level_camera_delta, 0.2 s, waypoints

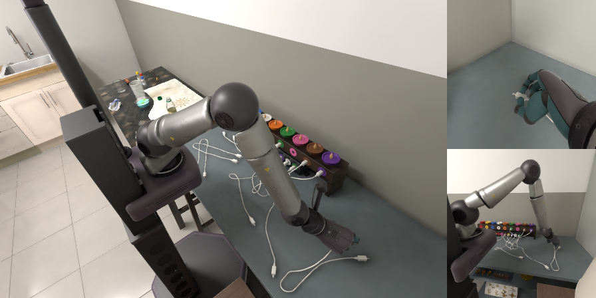R 281 748 394, 32 87 38, 76 0 -65, 2, tips 18 34 106, 19 58 108, 6 45 61, -10 43 55, -22 43 50. Base. Camera 801, -9 65 75, 99 13 0

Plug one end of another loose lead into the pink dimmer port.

R467466531500504500498t501514493i502486491m500500501r499501500l501499501
